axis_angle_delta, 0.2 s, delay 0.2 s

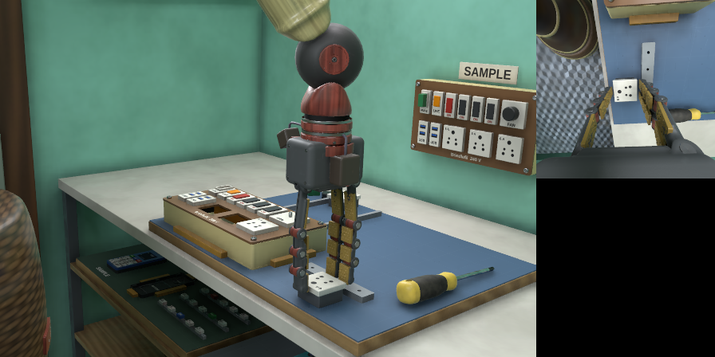R 560 -98 60, 1 0 -100, 93 38 1, 55. Camera 304 -818 380, 24 94 -25, 97 -24 2

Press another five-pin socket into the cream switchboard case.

position: 0.0 0.0 0.0; gripper: 3.8
